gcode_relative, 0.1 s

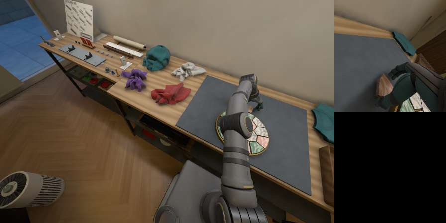R 650 -9 34, 0 0 -100, 23 -97 0, 59, tips 13 3 105, 18 75 105, 3 75 105. Base. Camera 2 196 636, 49 29 -82, 51 -86 0

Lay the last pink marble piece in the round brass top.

G91 G1 X0.4 Y-0.1 Z-1.3 A0.0 B0.0 C0.0 S54.4
M100 (thumb) 0.0 4.1 0.0
M100 (index) 0.0 -4.5 0.0
M100 (middle) 0.0 -4.1 0.0
